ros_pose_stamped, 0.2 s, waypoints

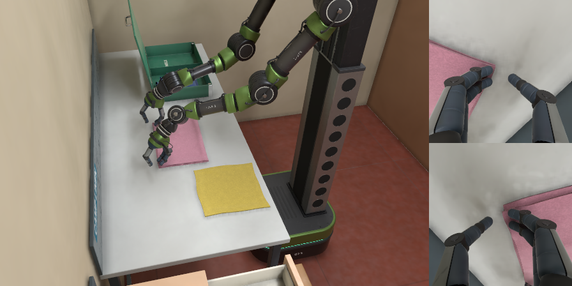R 693 -153 833, 20 0 -98, -95 24 -20, 26, tips 0 -22 146, 12 21 147, -12 21 147. L 709 134 834, 21 0 -98, 92 35 20, 26, tips 0 22 146, 12 -21 147, -12 -21 147. Base. Camera 757 1355 1953, -18 -74 -65, -97 23 1
right_pose: {position: {x: 0.6928, y: -0.1525, z: 0.8329}, orientation: {x: -0.614, y: 0.783, z: -0.062, w: 0.082}}
right_gripper: {position: 0.0261}
right_thumb: {thumb_x: 0.0000, thumb_y: -0.0222, thumb_z: 0.1458}
right_index: {index_x: 0.0115, index_y: 0.0210, index_z: 0.1468}
right_middle: {middle_x: -0.0115, middle_y: 0.0211, middle_z: 0.1467}
left_pose: {position: {x: 0.7090, y: 0.1337, z: 0.8338}, orientation: {x: 0.569, y: 0.816, z: 0.060, w: 0.085}}
left_gripper: {position: 0.0260}
left_thumb: {thumb_x: 0.0000, thumb_y: 0.0219, thumb_z: 0.1455}
left_index: {index_x: 0.0115, index_y: -0.0213, index_z: 0.1468}
left_middle: {middle_x: -0.0115, middle_y: -0.0210, middle_z: 0.1466}
base: {forward: 0.0000, left: 0.0000, turn_left: 0.000}

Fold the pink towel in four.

right_pose: {position: {x: 0.6972, y: -0.1533, z: 0.8379}, orientation: {x: -0.613, y: 0.781, z: -0.074, w: 0.095}}
right_gripper: {position: 0.0281}
right_thumb: {thumb_x: 0.0000, thumb_y: -0.0223, thumb_z: 0.1464}
right_index: {index_x: 0.0115, index_y: 0.0220, index_z: 0.1468}
right_middle: {middle_x: -0.0115, middle_y: 0.0221, middle_z: 0.1467}
left_pose: {position: {x: 0.7108, y: 0.1344, z: 0.8387}, orientation: {x: 0.568, y: 0.814, z: 0.069, w: 0.100}}
left_gripper: {position: 0.0289}
left_thumb: {thumb_x: 0.0000, thumb_y: 0.0239, thumb_z: 0.1455}
left_index: {index_x: 0.0115, index_y: -0.0222, index_z: 0.1470}
left_middle: {middle_x: -0.0115, middle_y: -0.0215, middle_z: 0.1471}
base: {forward: 0.0000, left: -0.0001, turn_left: 0.000}
